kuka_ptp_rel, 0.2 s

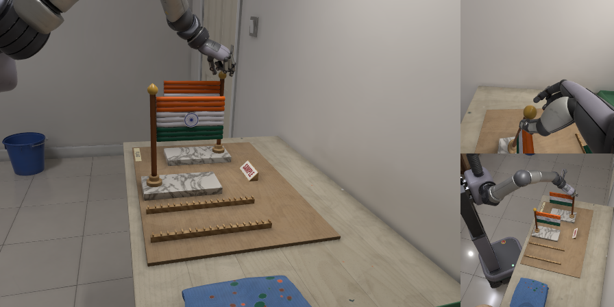R joints 140 28 18 98 78 49 -32, 608 -261 1084, 48 14 -87, 28 -96 0, 24, tips 12 14 105, 13 64 106, 6 37 60, -8 34 54. Torso joints 837. Base. Camera -284 -854 1257, 79 49 -37, 54 -84 6

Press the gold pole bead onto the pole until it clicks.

PTP_REL {A1 0.16, A2 0.05, A3 0.00, A4 0.03, A5 0.12, A6 0.04, A7 -0.16}
GRIP(24.7)
SET_thumb({thumb_x -0.1, thumb_y 1.0, thumb_z 0.0})
SET_middle({middle_x 0.0, middle_y -0.1, middle_z 1.4})
SET_ring({ring_x 0.0, ring_y 0.1, ring_z 1.1})
